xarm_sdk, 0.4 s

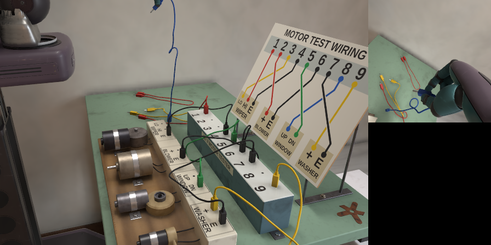R 403 23 401, 6 -1 -100, 16 99 0, 0, tips 17 39 123, 16 59 124, 6 45 62, -10 43 56, -22 42 51. Base. Camera 148 -930 489, 30 85 -43, 94 -33 0
arm.set_servo_cartesian([403.3, 22.7, 401.1, 179.9, 3.4, 170.7])
arm.set_gripper_position(0)
arm.move_thumb(17.4, 38.7, 122.7)
arm.move_index(16.2, 58.6, 124.3)
arm.move_middle(6.4, 44.8, 62.1)
arm.move_ring(-9.9, 43.5, 55.9)
arm.move_little(-21.8, 41.9, 50.7)
base.move(0.0, 0.0, 0.0)

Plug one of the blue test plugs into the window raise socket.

arm.set_servo_cartesian([407.0, 9.5, 413.0, 179.9, 5.1, 170.6])
arm.move_thumb(18.4, 57.5, 114.7)
arm.move_index(20.3, 34.5, 113.3)
arm.move_middle(6.4, 45.9, 61.1)
arm.move_ring(-10.1, 43.3, 55.5)
arm.move_little(-21.8, 42.9, 49.7)
base.move(0.0, -0.1, 0.0)
